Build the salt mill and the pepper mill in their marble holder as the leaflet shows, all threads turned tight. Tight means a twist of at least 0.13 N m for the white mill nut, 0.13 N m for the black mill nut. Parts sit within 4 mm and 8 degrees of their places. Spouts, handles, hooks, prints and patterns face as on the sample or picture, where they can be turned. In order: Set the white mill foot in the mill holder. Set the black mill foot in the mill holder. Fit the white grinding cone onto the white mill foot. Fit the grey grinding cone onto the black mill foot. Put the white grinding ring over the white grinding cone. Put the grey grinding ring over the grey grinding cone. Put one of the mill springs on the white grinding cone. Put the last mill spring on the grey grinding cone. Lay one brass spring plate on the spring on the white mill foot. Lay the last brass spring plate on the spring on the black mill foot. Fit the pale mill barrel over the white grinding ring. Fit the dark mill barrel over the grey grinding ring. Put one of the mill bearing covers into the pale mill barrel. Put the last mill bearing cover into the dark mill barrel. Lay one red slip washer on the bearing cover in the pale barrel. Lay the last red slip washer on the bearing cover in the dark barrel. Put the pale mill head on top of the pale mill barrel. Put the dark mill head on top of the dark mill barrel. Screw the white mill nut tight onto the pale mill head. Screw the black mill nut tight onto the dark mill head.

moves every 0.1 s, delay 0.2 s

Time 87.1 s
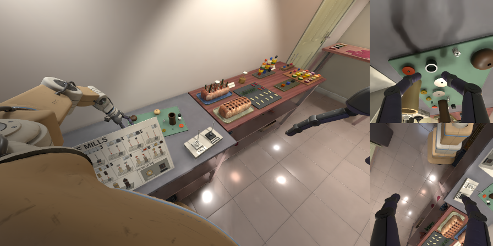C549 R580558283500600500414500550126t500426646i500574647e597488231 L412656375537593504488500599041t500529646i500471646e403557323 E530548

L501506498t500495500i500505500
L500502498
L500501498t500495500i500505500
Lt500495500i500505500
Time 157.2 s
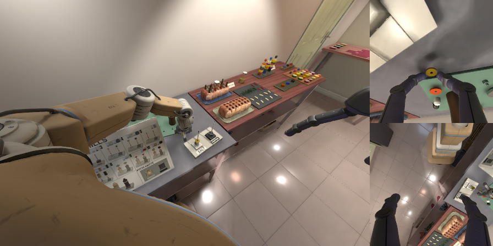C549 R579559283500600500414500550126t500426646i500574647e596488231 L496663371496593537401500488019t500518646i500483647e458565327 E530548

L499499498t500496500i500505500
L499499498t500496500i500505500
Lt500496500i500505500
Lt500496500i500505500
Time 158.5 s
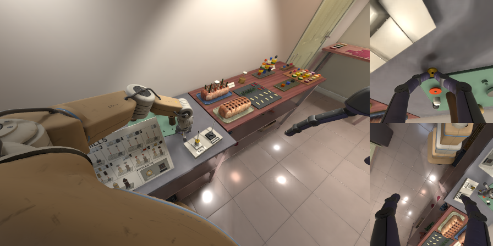C549 R579559283500600500414500550126t500426646i500574647e596488231 L496661371496593537401500488007t500513646i500489647e458562328 E530548

L518460494500508500500
L524455493500511500500
L530454492500513500500
L533457491499514500500t500495498i500507497
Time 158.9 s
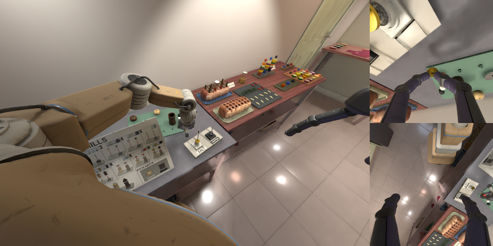C549 R579559283500600500414500550126t500426646i500574647e596487231 L503645369500592538400500500007t500513646i500489647e458553331 E530548

L537462491499514501500t500496499i500506498
L541466490500514501500t500497499i500505498
L543467489501514500500
L542468489500513500500e531481486
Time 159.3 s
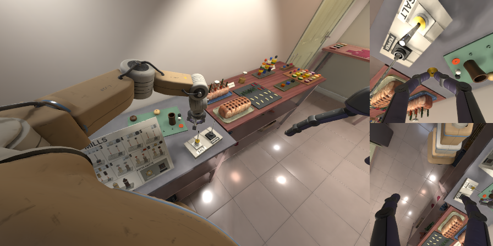C549 R579559283500600500414500550126t500426646i500574647e596487231 L517631366507593537402500518007t500513646i500489647e463546331 E530548

L535474490500511500500e528484486
L529480492500508500500
L519490494500505500500
L512496496500503499500
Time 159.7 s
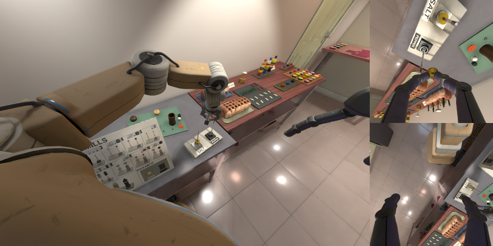C549 R579559283500600500414500550126t500426646i500574647e596487231 L534619362513593535407499536007t500513646i500489647e474538326 E530548

L504499498
L500499499
hold
hold
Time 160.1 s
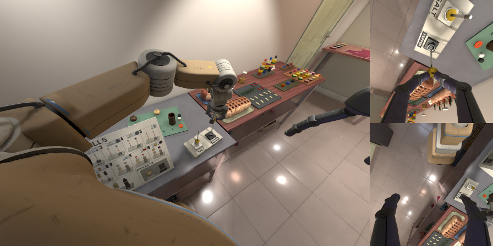C549 R579559283500600500414500550126t500426646i500574647e596488231 L539618361515593535408500539007t500513646i500489647e480537322 E530548

hold
hold
L497499498
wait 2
L498499499
hold
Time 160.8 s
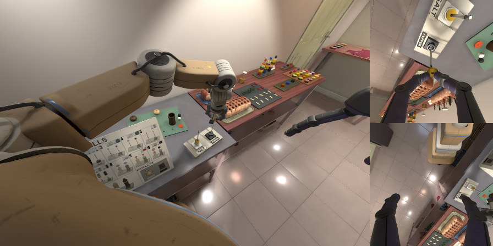C549 R579559283500600500414500550126t500426646i500574647e596488231 L539618361515593535408500539007t500513646i500489647e479537323 E530548

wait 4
L499499498
L501500498
L501502499
L500502499
L499502498
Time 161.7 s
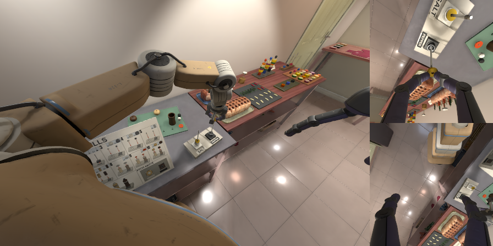C549 R579559283500600500414500550126t500426646i500574647e596488231 L539619361515593535408500539007t500513646i500489647e480538322 E530548

L498503498
L498503498
L498502499
L499501499
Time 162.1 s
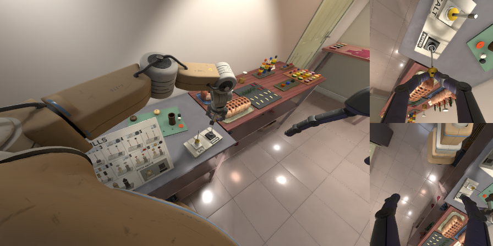C549 R579559283500600500414500550126t500426646i500574647e596488231 L539620361515593535408500539007t500513646i500489647e480539322 E530548

hold
L498499498
hold
hold
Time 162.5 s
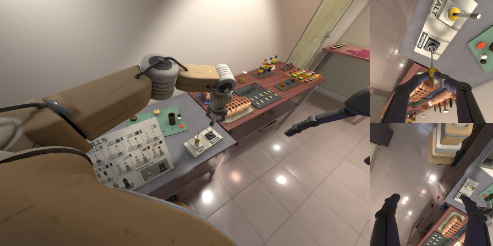C549 R579559283500600500414500550126t500426646i500574647e596488231 L540621361515593535408500539007t500513646i500489647e480539322 E530548

L498502499
L499507499
L499514499
L498520498
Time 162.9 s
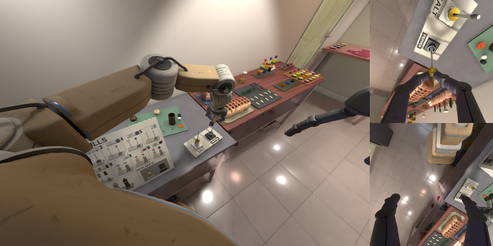C549 R579559283500600500414500550126t500426646i500574647e596488231 L539622361515593535408500539007t500513646i500489647e480540322 E530548

L498529498501500500500
L498534499
L498531499
L498524498t500496498i500506498
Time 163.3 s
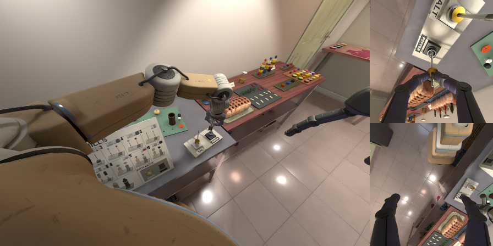C549 R579559283500600500414500550126t500426646i500574647e596488231 L539631361514593535408500539007t500513646i500489647e482546320 E530548

L498517498t500497498i500505498
L498510499
L499504498
L498502498
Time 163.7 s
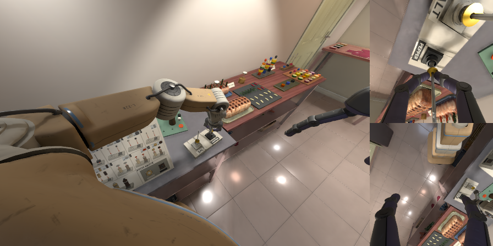C549 R579559283500600500414500550126t500426646i500574647e596488231 L539643362514593535408499539007t500513646i500489647e485554316 E530548

hold
hold
hold
hold
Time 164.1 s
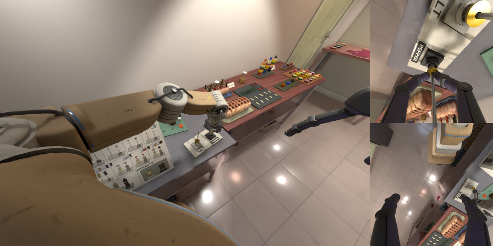C549 R579559283500600500414500550126t500426646i500574647e596488231 L540645362514592535408499539007t500513646i500489647e485556315 E530548

hold
L497497498
hold
hold
L498498498
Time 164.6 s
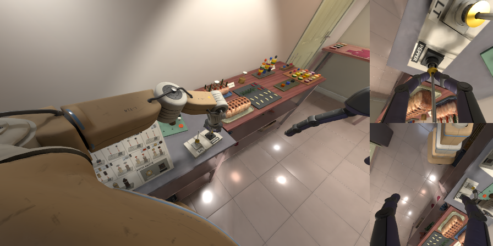C549 R579559283500600500414500550126t500426646i500574647e596488231 L539645362514592535408500539007t500513646i500489647e485555315 E530548

hold
Li500504498
Lt500499500i500501499
Lt500503500i500496500
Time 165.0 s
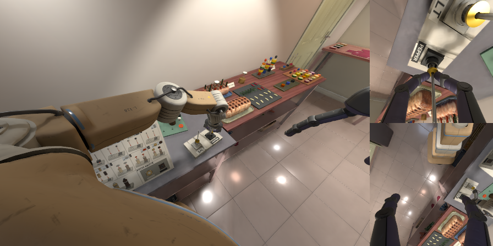C549 R579559283500600500414500550126t500426646i500574647e596488231 L539645362514592535408500539007t500514646i500489646e485555315 E530548

L497497498t500506500i500492500
L497496498
L497492498
L497486497
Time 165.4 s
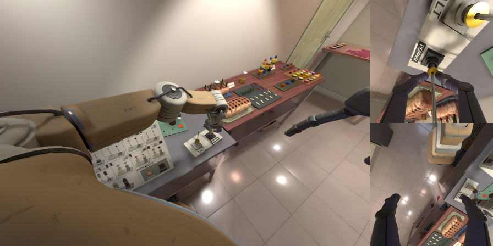C549 R579559283500600500414500550126t500426646i500574647e596488231 L539644362514592535408500539018t500518646i500484646e485555316 E530548

L492477494499500500500
L484471492t500504500i500495500
L473466493498500500500e468474525
L463464495t500506500i500494500e462472525
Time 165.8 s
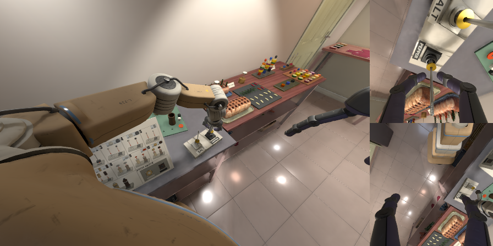C549 R579559283500600500414500550126t500426646i500574647e595488231 L537638360514593535408500539022t500520646i500481646e481551320 E530548

L456465497497500501500t500506500i500494500
L455468499t500506500i500494500
L454470502497500502500t500506500i500493500
L452471503497500502500t500505500i500494500e457479509
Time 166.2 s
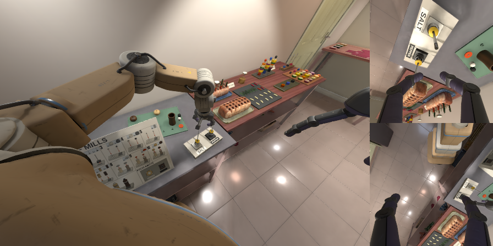C549 R579559283500600500414500550126t500426646i500574647e596488231 L520622359514593532408501539038t500528646i500474646e460538332 E530548

L452473503497500502500t500507500i500492500e459476505
L452473503497500502500e459473501
L453473502497500502500t500506500i500494500e460477498
L453473502497500501500i500496500e458476494
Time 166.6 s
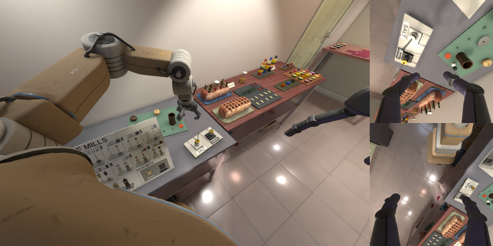C549 R579559283500600500414500550126t500426646i500574647e596488231 L500610361513595529408500540053t500535646i500466646e441527335 E530548

L452473502497500501500e459474490
L452474501497500502500e462478488
L452473500497500502500e464483486
L453473499497500502500e465486484
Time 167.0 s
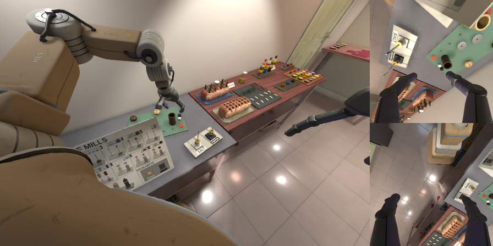C549 R579559283500600500414500550126t500426646i500574647e596488231 L482600362512596526408501540060t500539646i500462646e426520332 E530548

L453474499497500502500e467489483
L453476499497499502500e469491482
L451483499497499502500e470497482
L450493499497500502500
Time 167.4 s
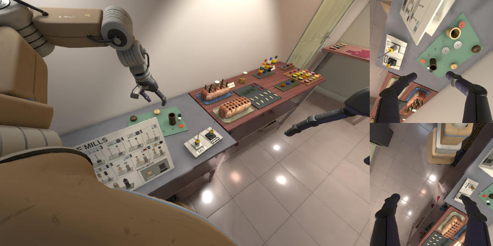C549 R579559283500600500414500550126t500426646i500574647e596488231 L459589362510597522408501540060t500539646i500462646e405513323 E530548

L456513499498500502500
L463531499498500502500
L473542499498500502500
L482546498498500502500
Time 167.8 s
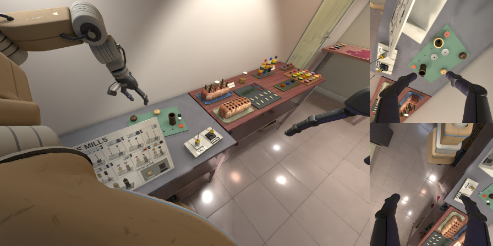C549 R579559283500600500414500550126t500426646i500574647e597488231 L442592363509598519408501540060t500539646i500462646e395517318 E530548

L488549498
L492549498499500501500e501521505
L494549498498500501500e505524508
L496550498e508523509
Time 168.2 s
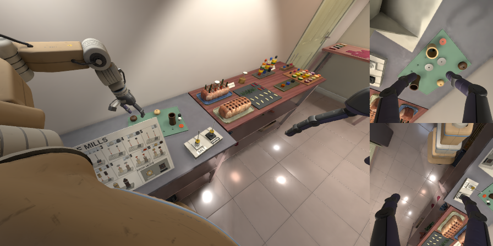C549 R579559283500600500414500550126t500426646i500574647e597488231 L434616362507599515408500540060t500539646i500462646e392529318 E530548

L498544498499500500500e509519509
L500533498
L501522498
L501512499
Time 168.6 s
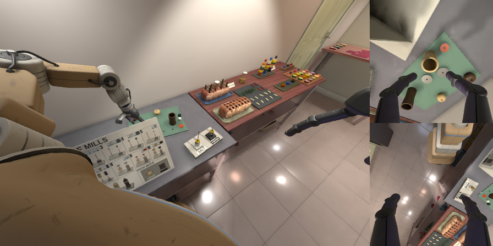C549 R579559283500600500414500550126t500426646i500574647e597488231 L432635362506599512408500540060t500539646i500462646e395537321 E530548

hold
L500500498
hold
hold
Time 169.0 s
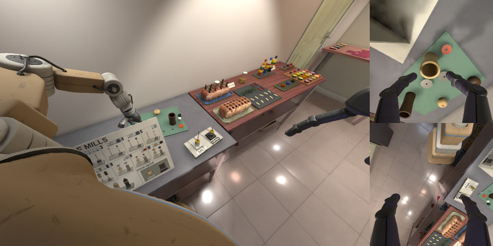C549 R579559283500600500414500550126t500426646i500574647e597488231 L432639362506599513408500540060t500539646i500462646e396539322 E530548

hold
hold
L502497499
L503497499
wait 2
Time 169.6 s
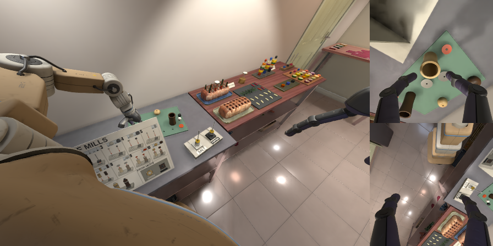C549 R579559283500600500414500550126t500426646i500574647e597488231 L433639362506599513408501540060t500539646i500462646e396538322 E530548

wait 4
L501502498500500501500
L501506497
L501510497
L500512497
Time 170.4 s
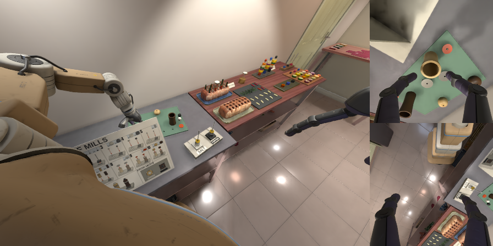C549 R579559283500600500414500550126t500426646i500574647e597488231 L433640362505599513408500540060t500539646i500462646e397539323 E530548

L500510498
L500506498t500495500i500505500e502509501
L501503498e502507501
L500501498t500495500i500505500
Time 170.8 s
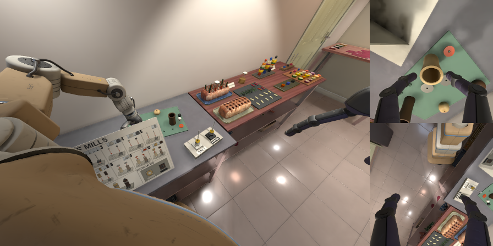C549 R579559283500600500414500550126t500426646i500574647e597488231 L433645362505599512408500540060t500539646i500462646e398541323 E530548

Lt500495500i500505500
L500500499t500495500i500505500
Lt500495500i500505500
L501499498t500498500
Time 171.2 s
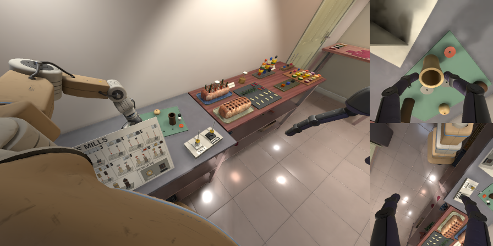C549 R579559283500600500414500550126t500426646i500574647e597488231 L433646362505599513408500540047t500532646i500468647e398542323 E530548

Lt500492498i500513497
Lt500486496i500522494
Lt500483495i500525492
Lt500482495i500525492
L500497498
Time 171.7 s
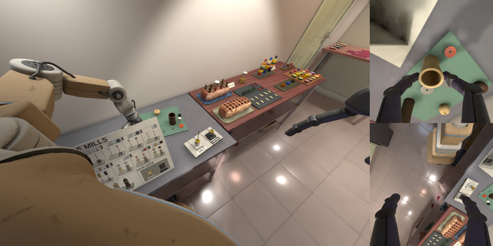C549 R579559283500600500414500550126t500426646i500574647e596488231 L433646362505599513408500540043t500530646i500470646e398542323 E530548

L500492498
L500484499t500483495
L501474499500499500500
L501465499
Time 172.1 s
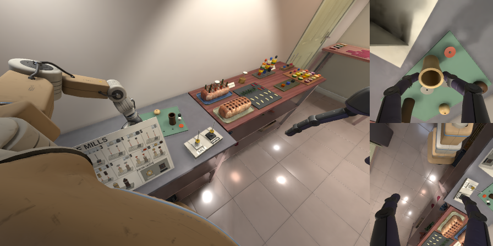C549 R579559283500600500414500550126t500426646i500574647e596488231 L433645362505599513408500540042t500529646i500470646e398542323 E530548

L503455499500498500500
L505448499
L508444499500498501500
L512444499499497501500e506481504
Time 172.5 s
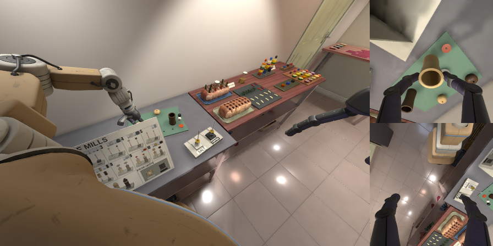C549 R579559283500600500414500550126t500426646i500574647e597488231 L434629362505599513408500538042t500529646i500470646e393536320 E530548

L518447499499497500500e513474507
L525451500499498500500e519467509
L535459500500498501500e530464513
L544469500500497501500e538464514
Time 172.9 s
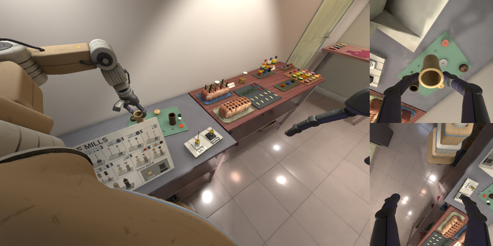C549 R579559283500600500414500550126t500426646i500574647e597488231 L440606362505599513406500535042t500529646i500471646e397526321 E530548

L550484500500497500500e545474516
L553495500500497500500e547486516
L555501497e549493515
L554503493500498499500
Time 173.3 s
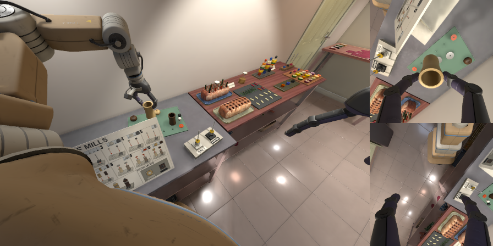C549 R579559283500600500414500550126t500426646i500574647e596488231 L456596363504599514405499532042t500529646i500471646e409515326 E530548

L554503489500497499500
L552503486
L552503482500498499500
L550503478500498499500
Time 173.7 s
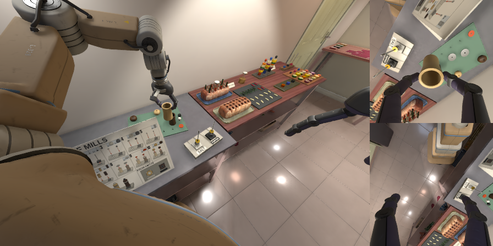C549 R579559283500600500414500550126t500426646i500574647e596488231 L482598360503599513404499527042t500529646i500471646e435514331 E530548

L549503476500498499500e547500495
L548504476500498500500e548496490
L541504479501498500500e543498489
L532504483e533503491
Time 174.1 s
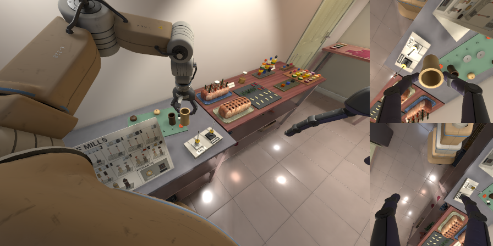C549 R579559283500600500414500550126t500426646i500574647e596488231 L501600353503599513403500525042t500529646i500471646e450514331 E530548

L519505489500499499500e521505494
L510504494e512505497
L504501497
hold
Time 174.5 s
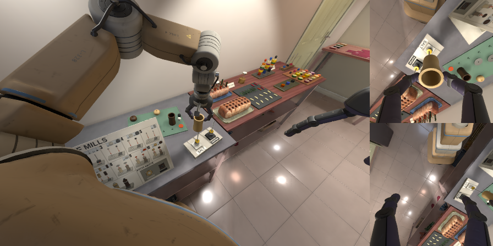C549 R579559283500600500414500550126t500426646i500574647e595488231 L516603346502599514403499522042t500529646i500471646e464514327 E530548

hold
hold
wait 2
L497499500
hold
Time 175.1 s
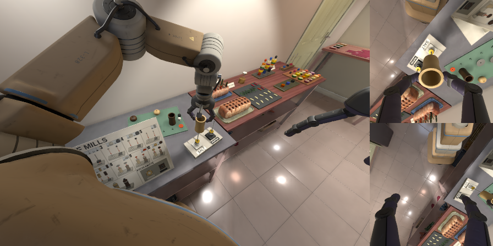C549 R579559283500600500414500550126t500426646i500574647e596488231 L517603345503599513403500522042t500529646i500471646e465515327 E530548

hold
L499499498
hold
hold
hold
